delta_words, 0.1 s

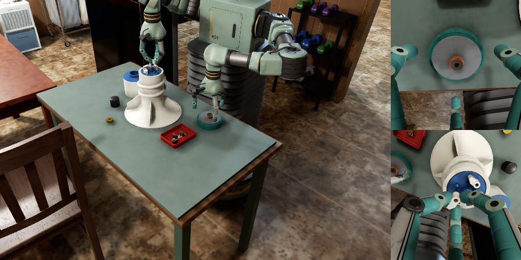R -140 527 1142, 1 100 1, -70 0 72, 13, tips 0 -15 147, 13 7 147, -12 7 147. L 87 717 1089, 0 100 0, -95 0 30, 119, tips 0 68 146, 58 -34 147, -58 -34 146. Base. Camera 1550, 2 61 80, 100 -3 0

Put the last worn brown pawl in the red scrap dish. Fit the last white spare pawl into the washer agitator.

R right 1 down 21 tipaway 0 close 13t500503499i497498499m503498498 L left 1 open 1t500500500i501500500m500500500
